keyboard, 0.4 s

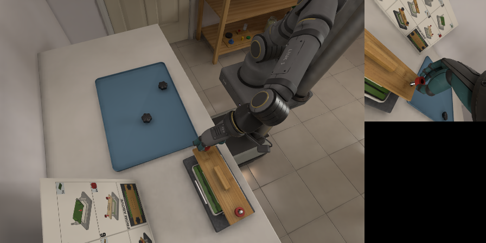R 77 537 225, -6 99 16, -97 -2 -25, 17, tips 13 25 104, 20 55 105, 5 54 105. Base. Camera 674, 1 87 49, 100 -1 0

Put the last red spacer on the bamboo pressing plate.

> a1 f9 x15
